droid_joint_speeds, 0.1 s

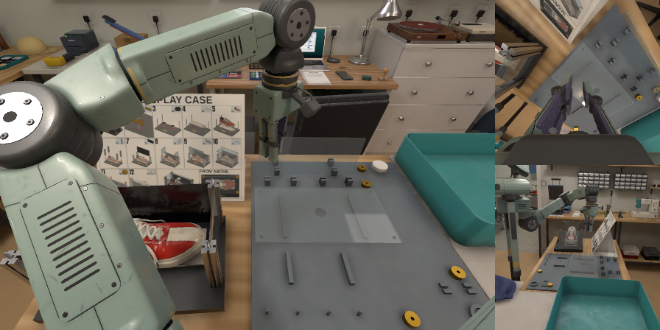R joints -17 115 73 101 61 101 73, 566 -290 217, -1 1 -100, 27 -96 -1, 18. Torso joints 618. Base. Head -29 41. Camera 230 -40 535, 66 -36 -66, -48 -88 0

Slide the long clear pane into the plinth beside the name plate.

[0.57, -0.03, 0.20, -0.58, 0.18, 0.10, -0.60, 0.85, -0.003, 0.000, 0.000, 0.00, 0.00, 0.00]
